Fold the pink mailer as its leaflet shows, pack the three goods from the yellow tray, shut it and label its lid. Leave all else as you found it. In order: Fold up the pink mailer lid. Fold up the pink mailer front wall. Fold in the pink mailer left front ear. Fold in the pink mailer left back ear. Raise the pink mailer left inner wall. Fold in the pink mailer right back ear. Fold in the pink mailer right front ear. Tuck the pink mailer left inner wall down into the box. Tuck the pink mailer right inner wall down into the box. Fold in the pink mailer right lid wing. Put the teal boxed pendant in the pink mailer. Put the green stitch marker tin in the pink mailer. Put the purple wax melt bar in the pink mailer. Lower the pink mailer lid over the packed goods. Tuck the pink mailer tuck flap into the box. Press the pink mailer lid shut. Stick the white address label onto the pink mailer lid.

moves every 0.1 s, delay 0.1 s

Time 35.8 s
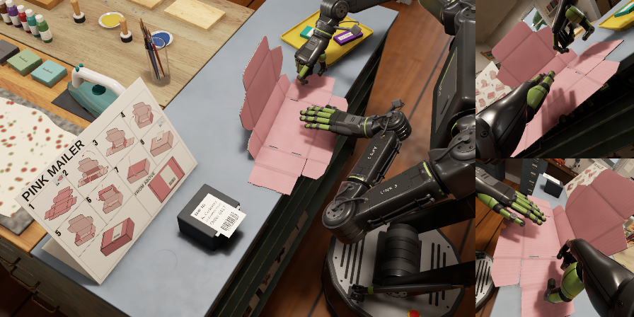C553 R557759522508599490425499434029t516517607i516577608m506544574r490540566l479539560e634713580 L568770478468593519579537452029t555396574i527357597m505346602r482355598l460377585e564747391

R487499467511485504500 L497496491502499502500
R483500467511485504500 L497496491502499502500
R480501467510485505500 L497496491501500502500
R484501474507488504500 L498497493501500502500
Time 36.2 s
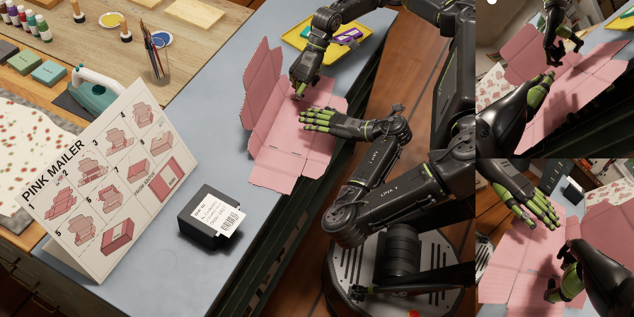C553 R550760509503600508442508419029t516517607i516577608m506544574r490540566l479539560e617714572 L567768475465591521578541453029t555396574i527357597m505346602r482355598l460377585e564746387

R493500487504494502500 L500497497
hold
hold
hold
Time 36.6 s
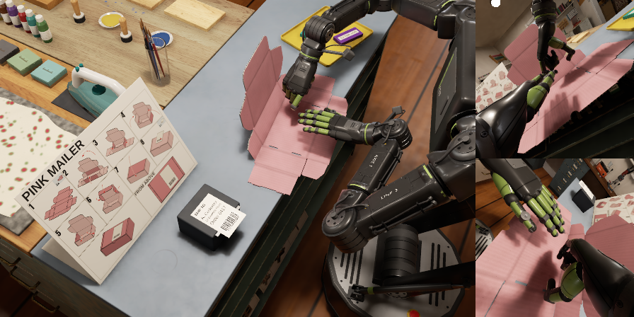C553 R547760504499599513449511415029t516517607i516577608m506544574r490540566l479539560e613714570 L566767474464591522578542454029t555396574i527357597m505346602r482355598l460377585e564746386

hold
hold
R501499498 L500500499
L500500499
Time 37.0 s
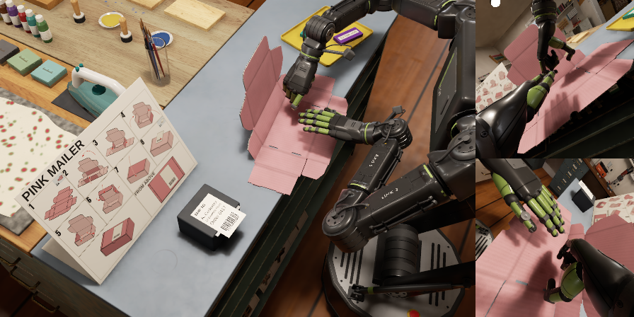C553 R547760504499599513449511415029t516517607i516577608m506544574r490540566l479539560e613714570 L566767474464591522578542454029t555396574i527357597m505346602r482355598l460377585e564746386

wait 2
Rt500500501i500501502m500500501
Rt501496508i500507510m500501512r500499505l501500501
Rt502486515i501517516m499511532r499501524l501498514
Rt498477515i502523514m498539547r497526549l499510538
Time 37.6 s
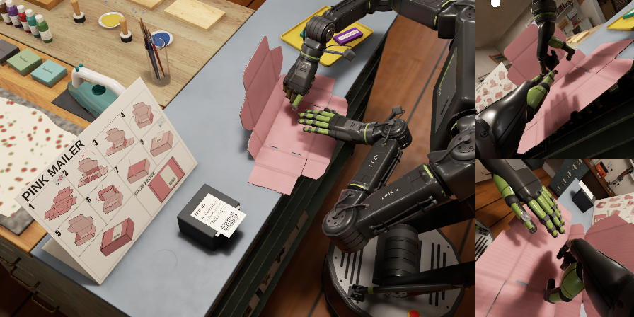C553 R547760504499599513449511415033t517515612i516582615m506543581r490539569l479539560e613714570 L566768474464591522578542454029t555396574i527357597m505346602r482355598l460377585e564746386

Rt497477508i504517507m498559537r497556549l494541547
Rt499485502i502507501m499551518r499557530l492562529
Rt500494499i503504499m500524502r500539507l494551506
Rt500497499i502503499m500510499r500520499l499525495
